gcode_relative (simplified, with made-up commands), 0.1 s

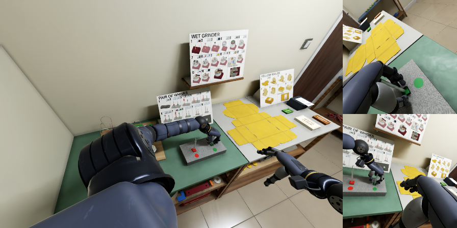R 522 110 279, -8 36 -93, 62 75 23, 96, tips 15 -12 123, 21 106 124, 4 106 125, -13 107 122, -28 104 102. L 566 391 67, 1 -2 -100, -97 25 -1, 20, tips 15 -29 124, 24 -64 125, 6 -65 125, -10 -39 65, -21 -40 58. Base. Head 61 42. Camera 91 74 770, 36 65 -67, 88 -48 0

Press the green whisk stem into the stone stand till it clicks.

T2 G91 G1 X0.2 Y0.0 Z1.6 A0.0 B0.0 C0.0 S19.9
